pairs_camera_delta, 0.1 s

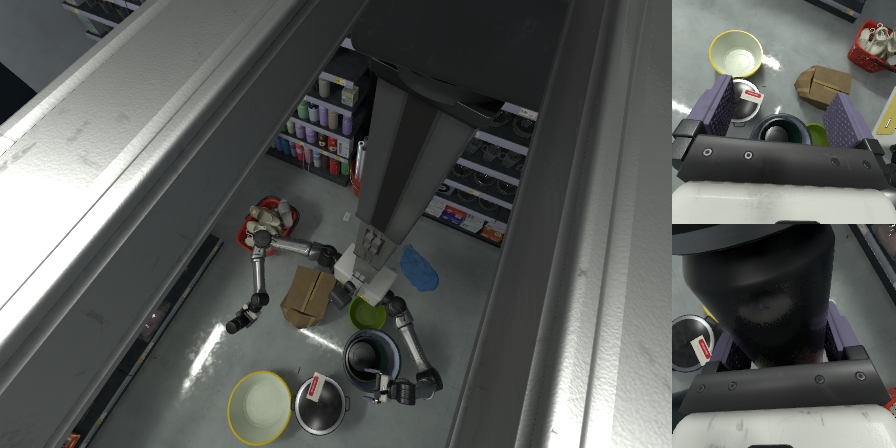R -507 533 1601, -59 74 33, -73 -66 19, 70. L 135 685 1234, -83 10 55, 16 -90 41, 94. Base. Camera 2518, 0 -38 -92

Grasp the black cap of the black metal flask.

R: position x=+47 y=+20 z=+5 rotation rx=+0.6 ry=-1.4 rz=-9.7 grip=-10 | L: position x=+0 y=+0 z=+0
